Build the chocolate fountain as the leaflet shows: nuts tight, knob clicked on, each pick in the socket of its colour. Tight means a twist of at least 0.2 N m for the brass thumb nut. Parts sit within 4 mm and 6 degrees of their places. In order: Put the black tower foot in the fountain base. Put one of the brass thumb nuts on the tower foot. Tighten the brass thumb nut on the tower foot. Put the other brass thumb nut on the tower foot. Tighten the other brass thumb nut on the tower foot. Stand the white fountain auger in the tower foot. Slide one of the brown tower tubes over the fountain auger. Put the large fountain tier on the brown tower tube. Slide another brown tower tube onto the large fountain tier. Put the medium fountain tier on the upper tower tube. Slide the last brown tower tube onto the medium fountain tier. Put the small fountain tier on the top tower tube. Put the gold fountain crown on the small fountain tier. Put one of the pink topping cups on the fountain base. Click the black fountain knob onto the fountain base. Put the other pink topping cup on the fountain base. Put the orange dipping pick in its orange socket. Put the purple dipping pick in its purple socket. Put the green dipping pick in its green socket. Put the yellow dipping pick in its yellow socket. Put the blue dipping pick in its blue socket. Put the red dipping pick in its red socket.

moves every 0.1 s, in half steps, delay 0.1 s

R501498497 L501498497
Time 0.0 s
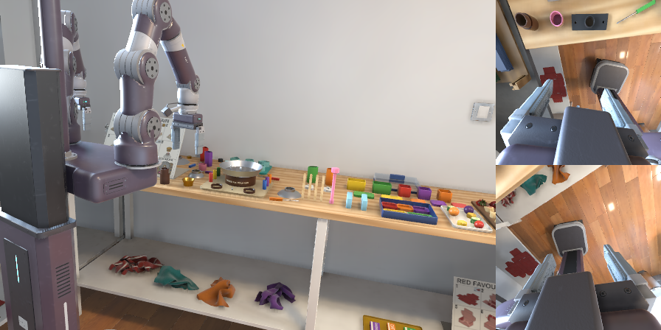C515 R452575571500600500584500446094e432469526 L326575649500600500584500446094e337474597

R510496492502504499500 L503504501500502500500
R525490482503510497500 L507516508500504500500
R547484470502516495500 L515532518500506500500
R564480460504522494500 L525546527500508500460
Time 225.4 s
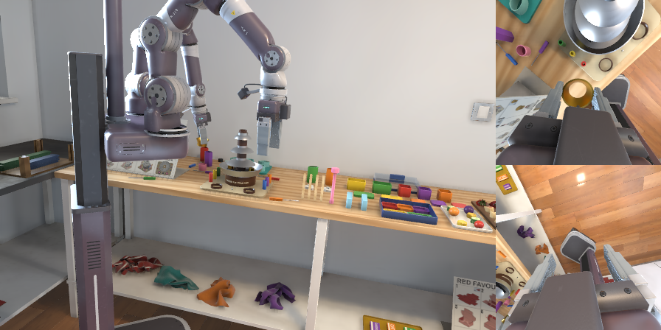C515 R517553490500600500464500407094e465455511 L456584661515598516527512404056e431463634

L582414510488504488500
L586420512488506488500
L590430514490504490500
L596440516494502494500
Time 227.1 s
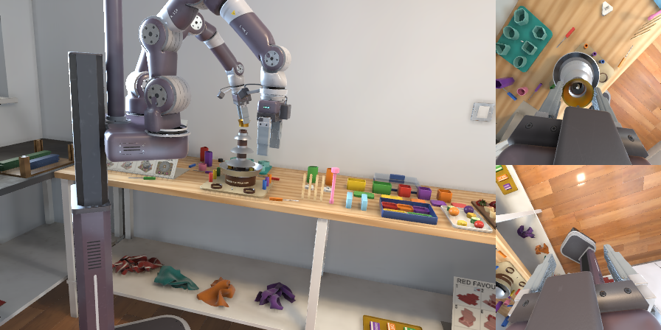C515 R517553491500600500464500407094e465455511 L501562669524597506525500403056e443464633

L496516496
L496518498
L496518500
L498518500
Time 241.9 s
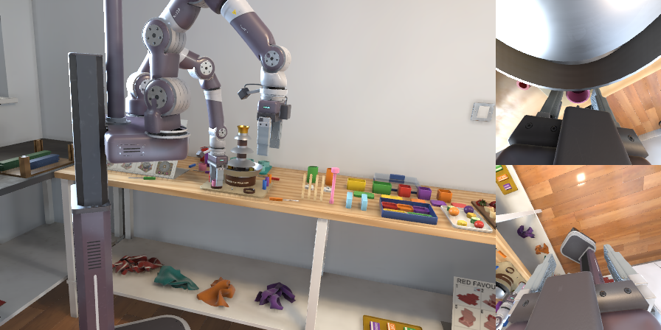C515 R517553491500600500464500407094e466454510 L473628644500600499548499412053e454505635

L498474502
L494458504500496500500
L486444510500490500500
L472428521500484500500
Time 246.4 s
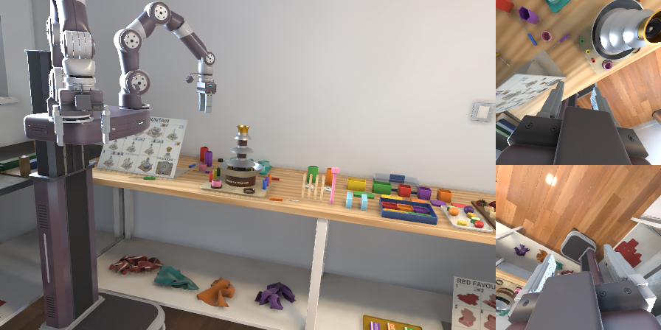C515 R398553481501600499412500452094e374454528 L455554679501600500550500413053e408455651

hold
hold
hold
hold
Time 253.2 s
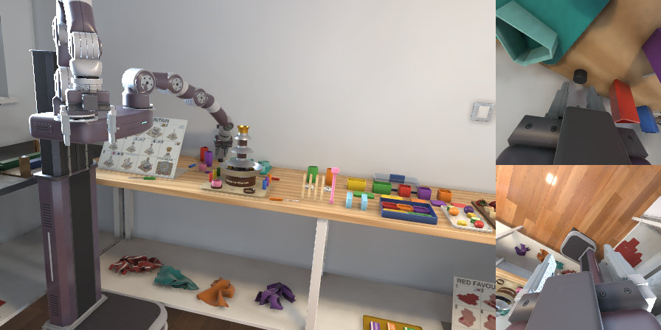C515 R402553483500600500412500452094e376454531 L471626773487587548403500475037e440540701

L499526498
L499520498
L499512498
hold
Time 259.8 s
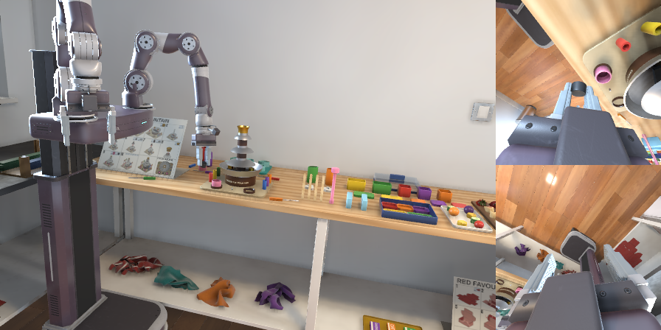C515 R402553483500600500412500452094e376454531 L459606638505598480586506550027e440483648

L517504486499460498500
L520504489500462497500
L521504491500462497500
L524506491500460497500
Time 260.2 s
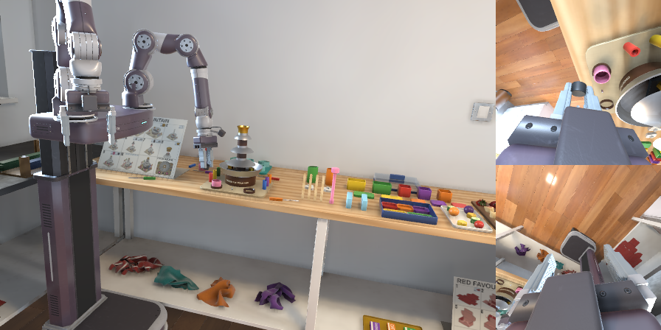C515 R402553483500600500412500452094e376454531 L464607635512598483566506575027e438484645

L525506493502460496500
L526506494501462494500
L526504497501462494500
L526504497499462493500
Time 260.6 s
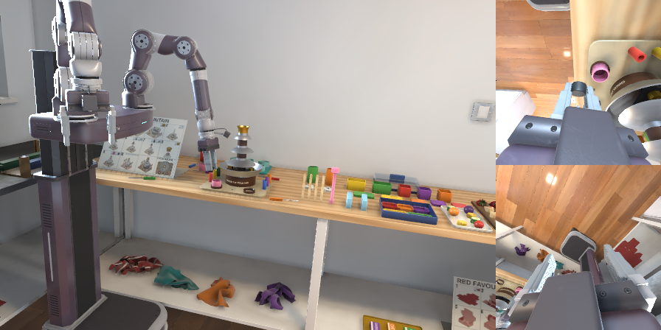C515 R402553483500600500412500452094e376454531 L469609633518598488542504591027e437487641

L527506499501462492500
L526506500502466493500
L522504502502470493500
L524504504501470492500
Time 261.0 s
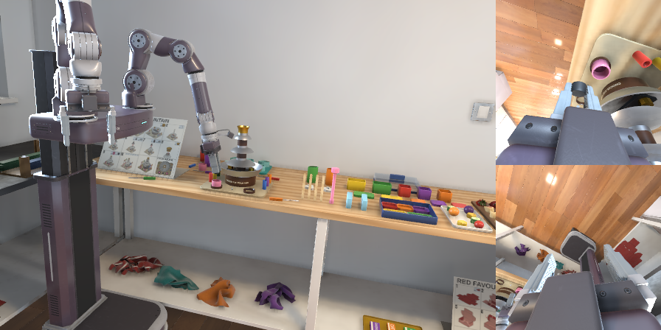C515 R402553483500600500412500452094e376454531 L474611633525597493519502598027e435491639

L527506504502468490500
L531506506502466490500
L532508508503464487500
L533510509504462486500
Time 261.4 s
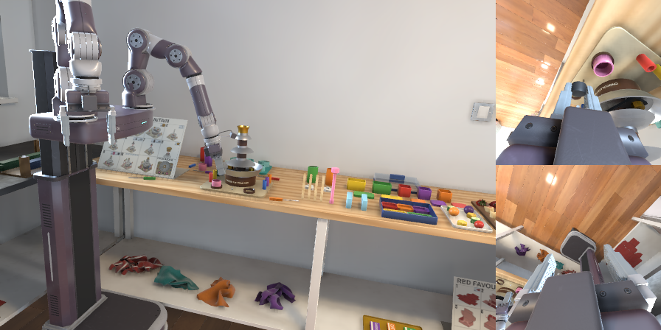C515 R402553483500600500412500452094e376454531 L480612633531595501496501600027e432496637

L533512512503464485500
L533514515505464483500
L531518516507466484500
L527524517507470484500
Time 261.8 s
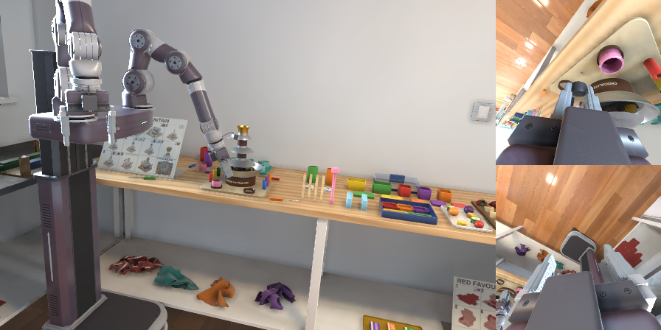C515 R402553483500600500412500452094e376454531 L488615636539591514466500594027e432502634

L518530516506478488500e520536486
L510526510504488492500
L504518505
hold
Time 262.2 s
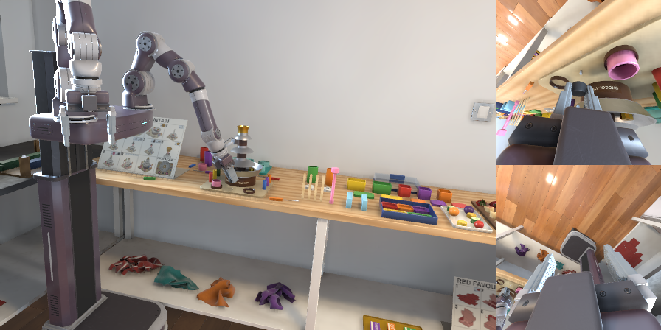C515 R402554483500600500412500452094e376454531 L492621638543587525451500587027e436510632

hold
hold
hold
L498500501
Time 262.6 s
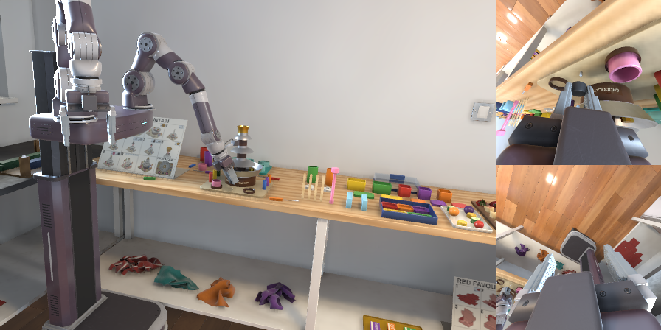C515 R402553483500600500412500452094e376454531 L492622639544586525451500587027e436511632

L497502503
hold
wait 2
L500500503
L500506503500500503500
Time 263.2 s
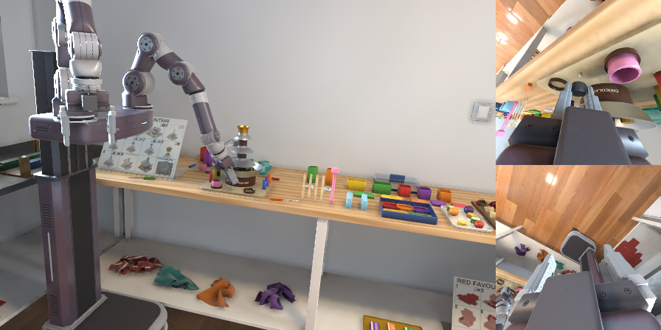C515 R402553483500600500412500452094e376454531 L492622639544586525451500587027e436511632

L500510503
L500512503500500503500e516506500
L498510501e514506499
L498510501e509508498
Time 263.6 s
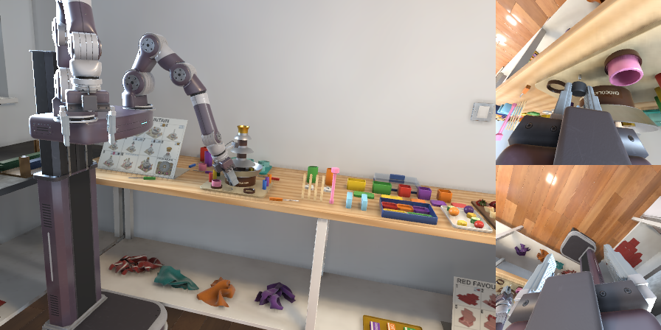C515 R402553483500600500412500452094e376454531 L492624639542587525451499587027e438512632

L498510501e506508498
L498508501
L497510500
L497510500
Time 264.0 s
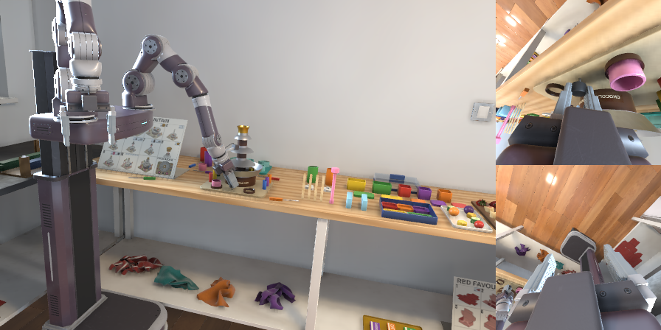C515 R402553483500600500412500452094e376454531 L492627639542587525451499587027e439514631

L498510501
L498510501
L498510501e507508499
Le507504499
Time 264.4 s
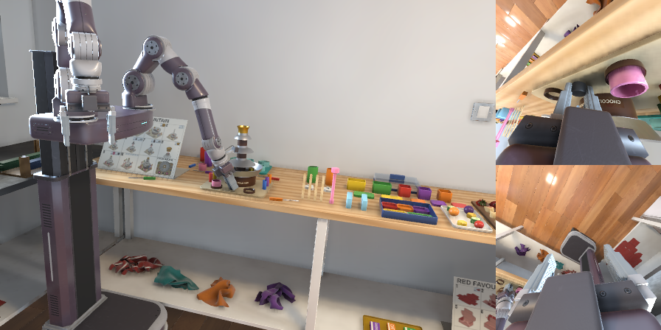C515 R402553483500600500412500452094e376454531 L492629639542587525451499587027e440516631

L498498501
hold
hold
hold
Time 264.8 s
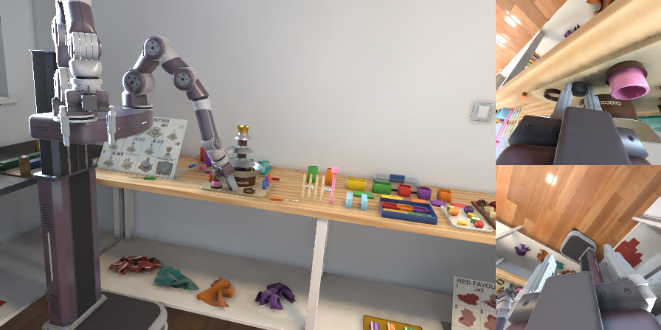C515 R402554483500600500412500452094e376454531 L492630639542587525451499587027e441516631

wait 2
L498500501
L498502501
L498506501
L498510501
L498512501
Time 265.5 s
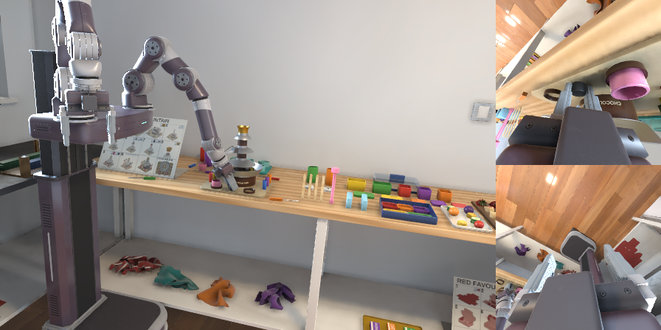C515 R402553483500600500412500452094e376454531 L492630639542587525451499587027e440517631

L498516501
L498518501
hold
hold
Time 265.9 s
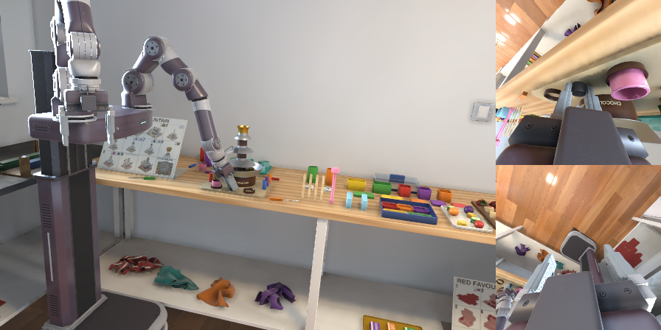C515 R401553483501600500412500452094e376454531 L492630639543587525450499587027e440517631

L497522503
L497524503
L497526503
L497528503
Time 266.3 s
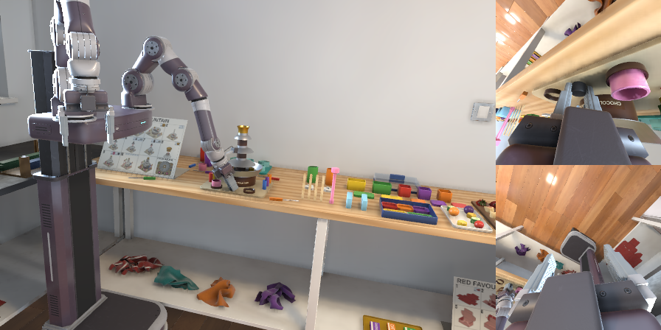C515 R401553483501600500412500452094e376454531 L492630639544586526450499587027e440517631

hold
hold
L498520501
L500514503
L500508503
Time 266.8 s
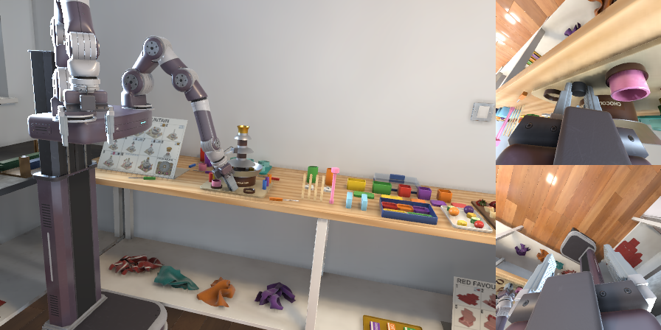C515 R401554483501600500412500452094e376454531 L492630639544586525450499587027e440518631

L500504503
L500502503
hold
hold
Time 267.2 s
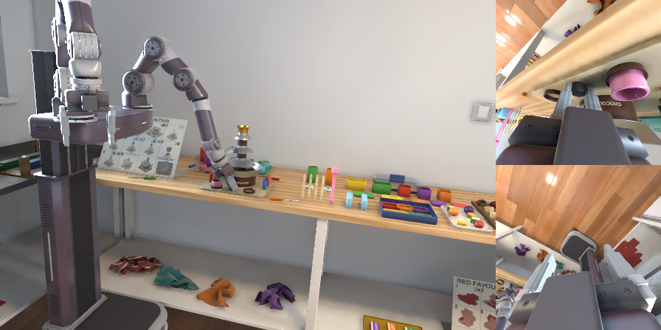C515 R402553483500600500412500452094e376454531 L492630639543587525451500587027e440517631

L500500503
L501498502
hold
hold
hold
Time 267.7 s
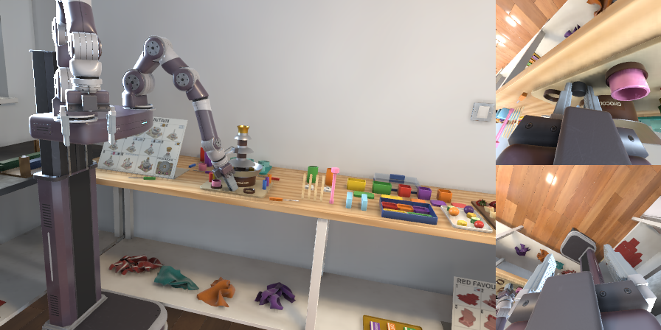C515 R402553483500600500412500452094e376454531 L492630639542587525451500587027e440517631

L500496503
hold
hold
hold
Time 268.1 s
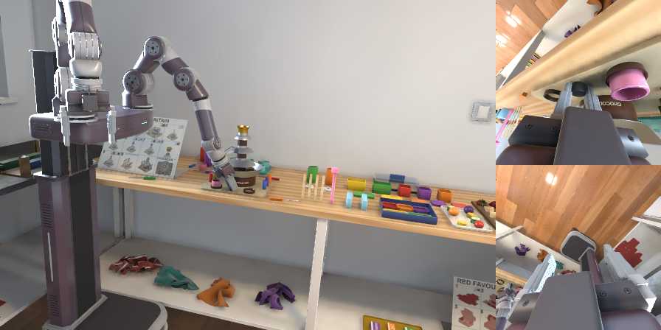C515 R402553483500600500412500452094e376454531 L492630639542587524451500587027e440517631

L498498501500500500500
hold
hold
hold
L498498501500500500500
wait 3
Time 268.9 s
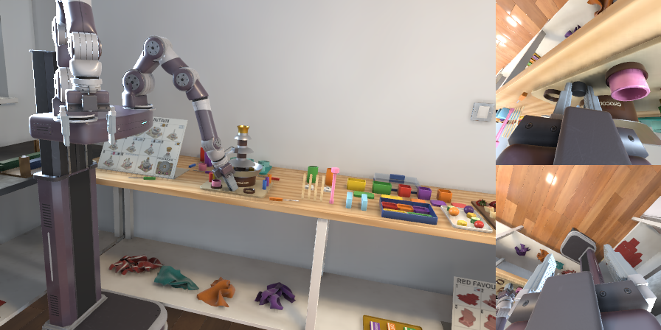C515 R402553483500600500412500452094e376454531 L492630639542587524451500587027e440517631

L498498501500500500513
hold
hold
hold
L493488498501500502500
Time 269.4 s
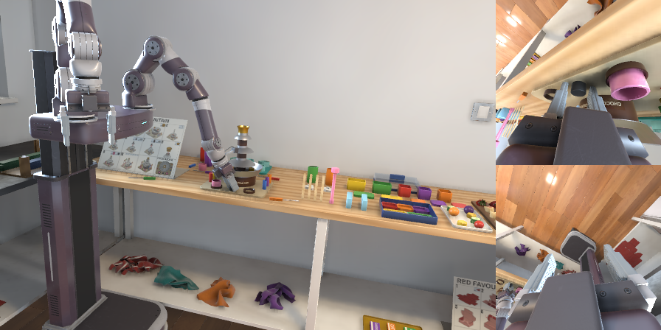C515 R402553483500600500412500452094e376454531 L492630639542587524451500587040e440517631

Re500502500 L488472494e502470493
Re500504500 L478452489e492450491
L469438487500498500519
L461426490500488500500
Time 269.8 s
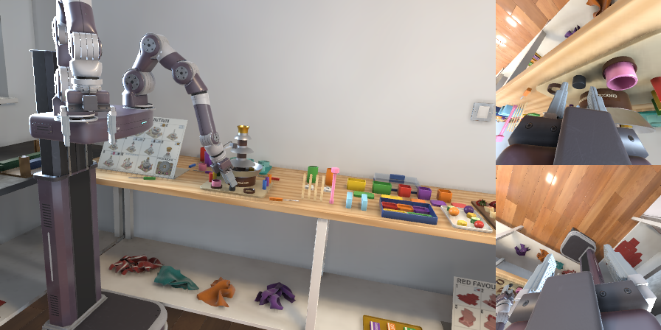C515 R402553483500600500412500452094e376454531 L489623637542587525451499587045e439511630

L457418501500474500500
L456418522501466502500
L454426545501462502500
L456438564501460502500
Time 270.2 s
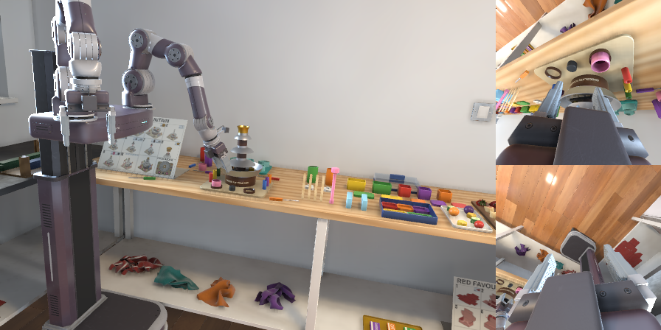C515 R402554483500600500412500452094e376454531 L481606639537587532436500577059e434494629

L458448578503460500500
L458460588503460500500
L460470591503460500500
L463480594501460502500
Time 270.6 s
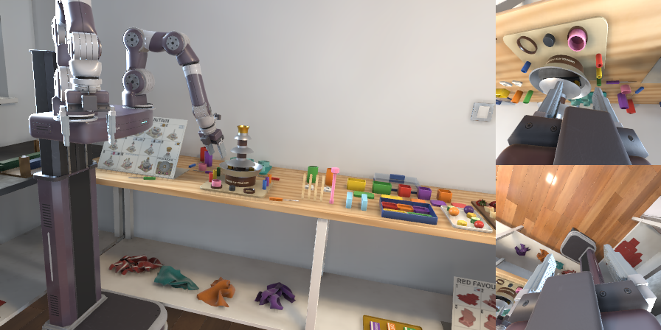C515 R402553483500600500412500452094e376454531 L472596655527587541417500556059e430483635

L464486596501460502500
L464494599503460500500
L464500599503460500500
L465508597503460500500
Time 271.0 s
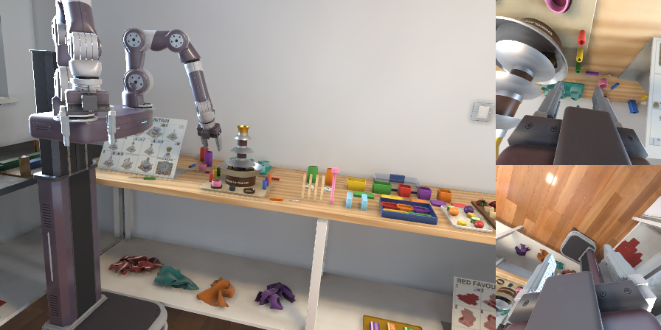C515 R402553483500600500412500452094e376454531 L466594672516587547406499534059e429481644

L467514596502460499500
L469520595502460499500
L467524593503460500500
L469530592503460500500
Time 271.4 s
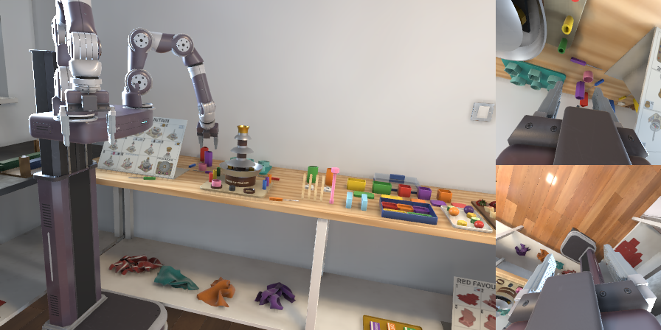C515 R402553483500600500412500452094e376454531 L459597692503587549400500506059e431484655

L470534591503460500500
L471540585503460500500
L471544582503462500500
L473548575502464499500
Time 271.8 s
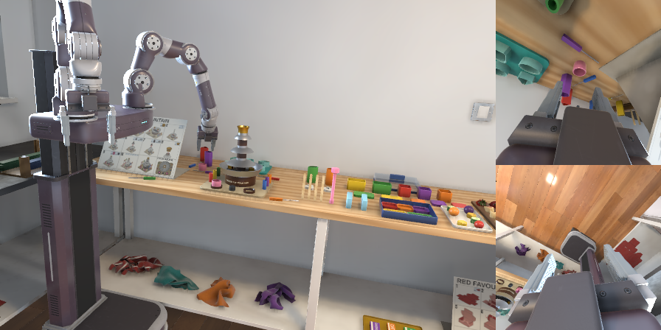C515 R402553483500600500412500452094e376454531 L453605712486586548403499474059e435492668

L476548566502466499500
L482544548502472499500
L487538531503480500500
L494528515
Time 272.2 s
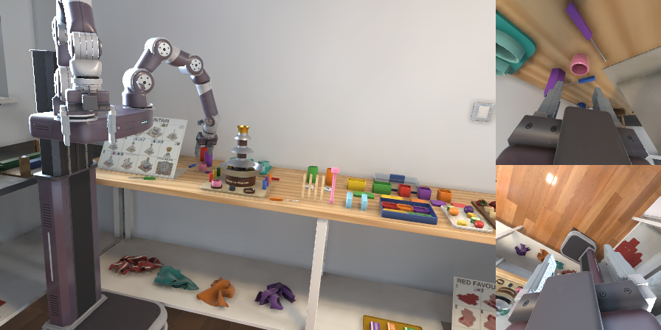C515 R402553483500600500412500452094e376454531 L449615724476586544411499454059e438503679

L497518505502496499500
hold
L499502498
hold
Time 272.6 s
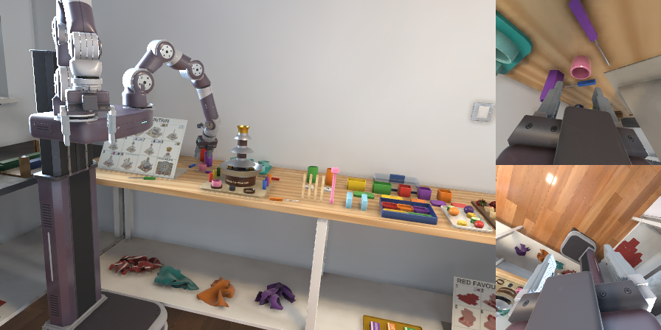C515 R402553483500600500412500452094e376454531 L448618726475586544413500451059e438507681

hold
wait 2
Re497508505 L499512498
L500526497499502498500
L500534497
